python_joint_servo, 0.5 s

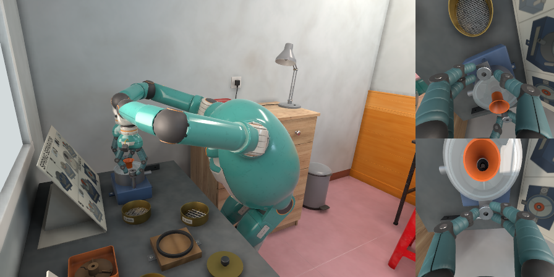R joints 129 58 -84 100 106 -88 62, 508 -94 910, 0 0 -100, 99 13 0, 17, tips 0 -17 145, 12 16 146, -12 18 146. L joints 131 53 -85 101 -73 86 57, 488 55 911, 0 0 -100, 95 -31 0, 31, tips 0 25 145, 12 -24 147, -12 -24 146. Torso joints 354. Base. Camera 500 985 1348, -30 -90 -33, -95 31 2
right.servo_j([2.248, 1.009, -1.459, 1.737, 1.852, -1.529, 1.076])
right.gripper.move(0.017)
right.move_thumb(0.000, -0.017, 0.145)
right.move_index(0.012, 0.016, 0.146)
right.move_middle(-0.012, 0.018, 0.146)
left.servo_j([2.293, 0.924, -1.478, 1.758, -1.273, 1.503, 1.002])
left.gripper.move(0.031)
left.move_thumb(0.000, 0.025, 0.145)
left.move_index(0.012, -0.024, 0.147)
left.move_middle(-0.012, -0.024, 0.146)
torso.move(0.354)
base.move(0.000, 0.000, 0.000)

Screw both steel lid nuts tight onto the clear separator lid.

right.servo_j([2.313, 1.013, -1.554, 1.734, 1.890, -1.471, 2.176])
right.gripper.move(0.002)
right.move_thumb(0.000, -0.002, 0.138)
right.move_index(0.012, 0.005, 0.142)
right.move_middle(-0.012, 0.005, 0.141)
left.servo_j([2.369, 0.931, -1.586, 1.763, -1.221, 1.433, 2.096])
left.move_middle(-0.012, -0.023, 0.147)
